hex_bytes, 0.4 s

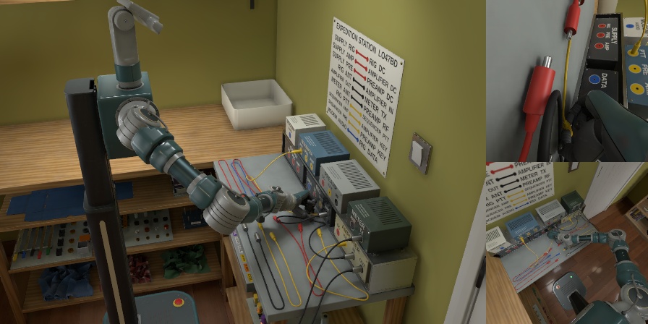R 240 1028 1361, 77 62 -11, 14 0 99, 2, tips 17 34 107, 19 57 108, 6 44 71, -10 40 63, -21 40 57. Base. Camera 1031, -1 51 86, 100 1 0

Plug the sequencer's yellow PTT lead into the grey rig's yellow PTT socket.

7E47FC726800800800FFF8008008008008008008018017C58017FF7C77FE7FF7E1800800800
